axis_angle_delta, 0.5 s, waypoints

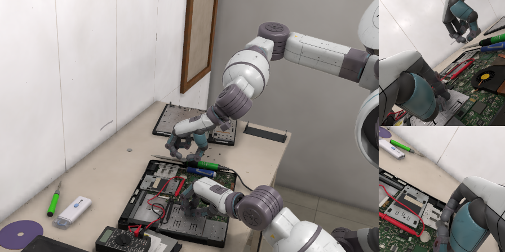R 676 228 77, 7 4 -100, 98 19 7, 3, tips 24 40 134, 27 72 136, 9 55 81. L 557 399 36, 46 -12 -88, -85 22 -48, 0, tips 20 -54 149, 32 -65 155, 5 -64 154. Camera 212 1286 782, 35 -82 -45, -90 -43 8

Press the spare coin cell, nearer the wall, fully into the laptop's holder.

right position: -0.7 0.2 -1.4; rotation: -0.45 0.46 0.77 2.5; gripper: 0.1; thumb: 0.1 0.3 -0.1; index: 0.0 -0.3 -0.1; middle: 0.0 0.0 0.3
left position: 0.0 0.0 -0.2; rotation: 0.46 0.88 -0.08 0.1; thumb: 0.0 0.3 0.1; index: -0.1 0.1 0.0; middle: 0.0 0.1 0.0
